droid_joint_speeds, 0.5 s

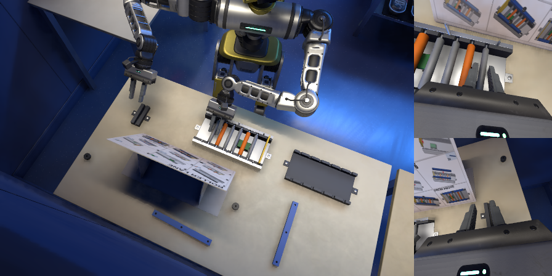R joints 108 103 -109 135 -127 61 51, 403 -403 1002, 70 -13 -70, -18 -98 0, 30. L joints 73 5 -100 107 -156 88 96, 424 -84 886, 70 -15 -70, -22 -98 0, 23. Torso joints 406. Base. Camera 927 -18 1979, -39 -7 -92, -21 98 1

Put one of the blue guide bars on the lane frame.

[0.00, 0.00, 0.00, 0.00, 0.00, 0.00, 0.00, 0.73, 0.16, 0.20, 0.18, 0.14, 0.19, 0.00, -0.16, 0.77, 0.000, 0.000, 0.000, 0.000]
